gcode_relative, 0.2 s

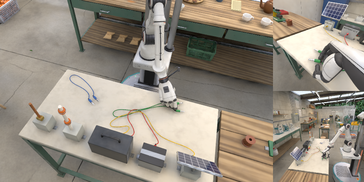R 499 294 858, -12 41 -91, 96 27 0, 12, tips 25 43 154, 25 90 156, 9 62 105, -14 57 94, -30 56 84. Base. Camera 1320 202 1985, -60 -14 -79, -26 97 3

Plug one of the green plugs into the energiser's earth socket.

G91 G1 X0.0 Y0.0 Z0.0 A0.0 B0.0 C0.0 S10.3
M100 (thumb) 0.8 2.0 -0.2
M100 (index) 0.4 -2.8 0.4
